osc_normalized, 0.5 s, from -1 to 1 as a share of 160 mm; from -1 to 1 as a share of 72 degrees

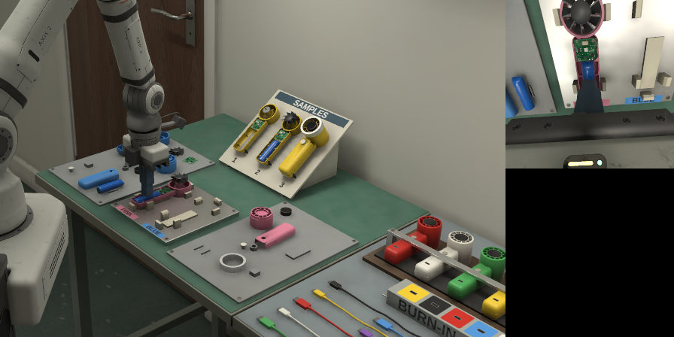R 421 -243 44, 0 0 -100, -75 -66 1, 0. Base. Camera -1230 -451 942, 89 -1 -45, 0 -100 2

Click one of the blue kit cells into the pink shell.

[0.000, 0.000, 0.026, 0.001, 0.001, 0.000, 0.73, 0.000, 0.000, 0.000]
